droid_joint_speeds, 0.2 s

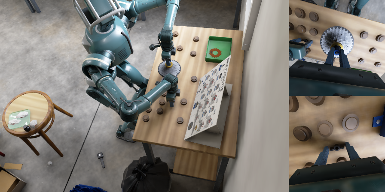R joints 91 43 -103 108 -93 78 -119, 433 -172 14, 0 0 -100, -6 100 0, 54. L joints 107 17 -94 105 -75 86 -91, 376 2 153, 1 -1 -100, -3 100 -1, 17. Torso joints 329. Base. Camera 691 -1012 1462, -25 48 -84, 95 27 -13

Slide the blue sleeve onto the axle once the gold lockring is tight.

[0.00, 0.00, 0.00, 0.00, 0.00, 0.00, 0.00, 0.51, -0.03, 0.00, -0.02, 0.01, -0.04, -0.03, 0.01, 0.90, 0.000, 0.000, 0.000, 0.00]
